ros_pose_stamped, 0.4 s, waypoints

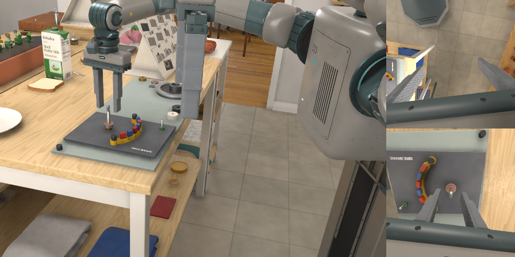R 634 -264 100, 0 0 -100, 88 -47 0, 48. L 459 243 353, 0 0 -100, 0 100 0, 128. Base. Camera 514 784 565, -12 -88 -45, -99 9 7
right_pose: {position: {x: 0.6343, y: -0.2639, z: 0.1002}, orientation: {x: 0.857, y: 0.516, z: 0.000, w: 0.000}}
right_gripper: {position: 0.0476}
left_pose: {position: {x: 0.4593, y: 0.2427, z: 0.3527}, orientation: {x: 0.001, y: -1.000, z: 0.000, w: 0.001}}
left_gripper: {position: 0.1280}
base: {forward: 0.0000, left: 0.0000, turn_left: 0.000}

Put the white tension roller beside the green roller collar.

right_pose: {position: {x: 0.4884, y: -0.3478, z: 0.0978}, orientation: {x: 0.857, y: 0.516, z: -0.001, w: 0.000}}
left_pose: {position: {x: 0.4589, y: 0.2422, z: 0.3529}, orientation: {x: 0.001, y: -1.000, z: 0.000, w: 0.001}}
